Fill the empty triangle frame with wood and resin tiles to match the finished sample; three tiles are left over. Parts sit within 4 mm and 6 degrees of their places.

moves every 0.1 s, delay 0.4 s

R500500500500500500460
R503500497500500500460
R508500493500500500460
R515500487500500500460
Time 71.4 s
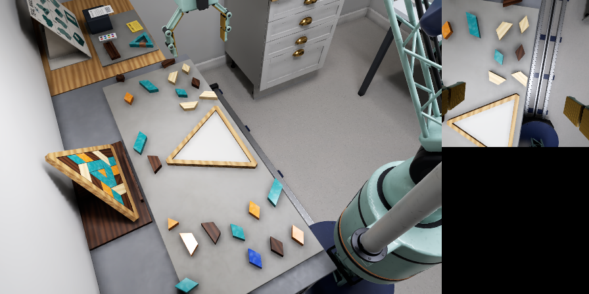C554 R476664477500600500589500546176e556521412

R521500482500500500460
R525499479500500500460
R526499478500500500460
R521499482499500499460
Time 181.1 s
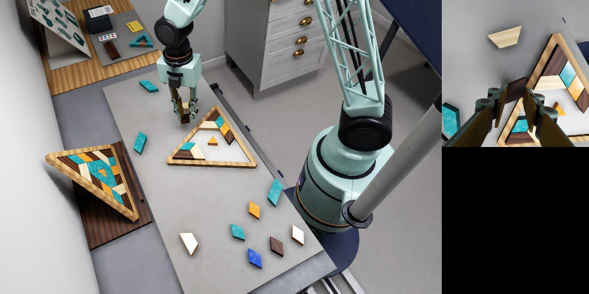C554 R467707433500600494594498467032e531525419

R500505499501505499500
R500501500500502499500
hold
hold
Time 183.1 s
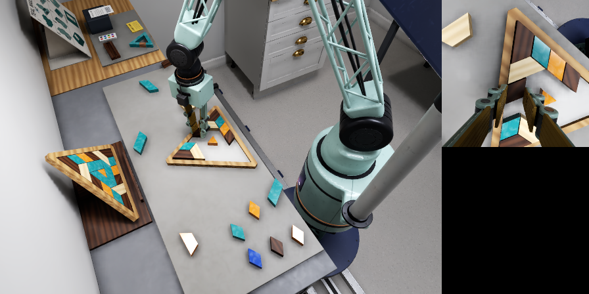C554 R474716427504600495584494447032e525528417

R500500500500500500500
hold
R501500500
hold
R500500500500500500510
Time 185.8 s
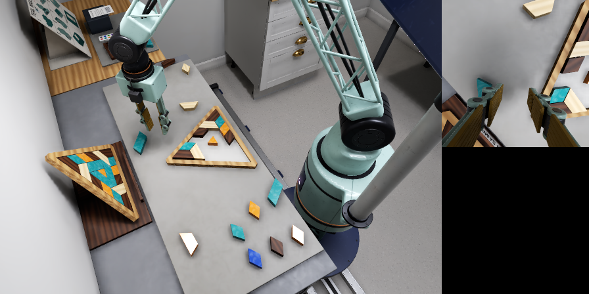C554 R433704420503600499596497472050e512535410

R493511499500495503500
R499505499
R500502500500499502500
R500500500
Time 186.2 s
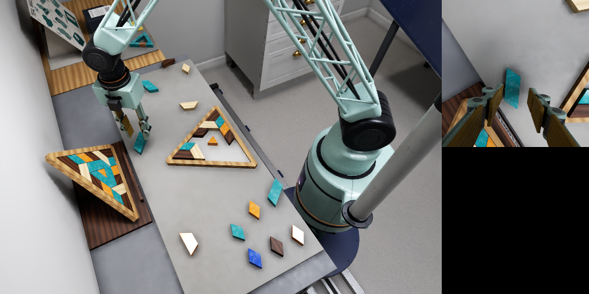C554 R419709418502600500599498484050e501543409

hold
hold
hold
hold
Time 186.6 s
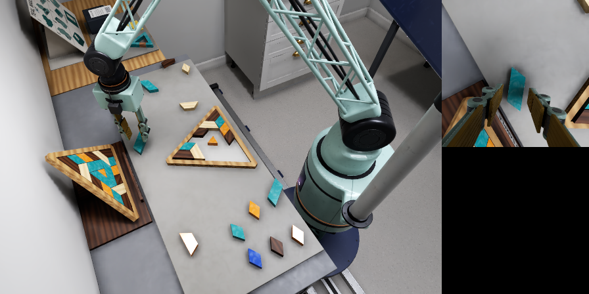C554 R418711417500600500599500486050e501543409

R500500501
hold
hold
hold
R501508500
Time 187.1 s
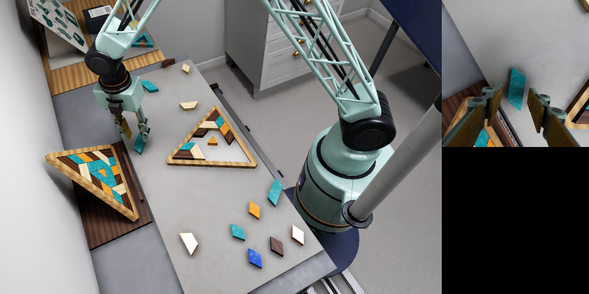C554 R418711418500600500599500486050e501543409

R502515500
R501517500
R501513500
R500509500
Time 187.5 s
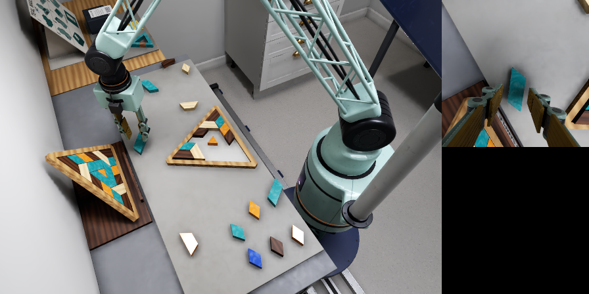C554 R418711418500600500599500486050e501543409

R500505500
hold
hold
R499500500500500500472
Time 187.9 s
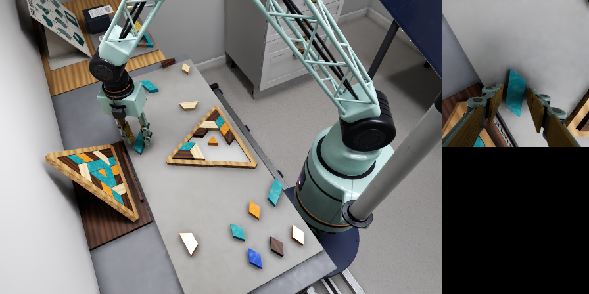C554 R419718418500600500599500486050e498546409

hold
hold
hold
hold
hold
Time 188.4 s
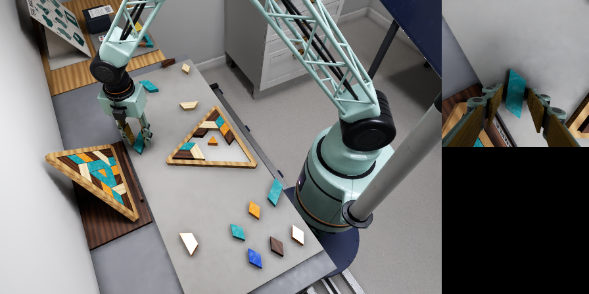C554 R419718418500600500599500486049e497546409

hold
hold
R500493500
R502486500
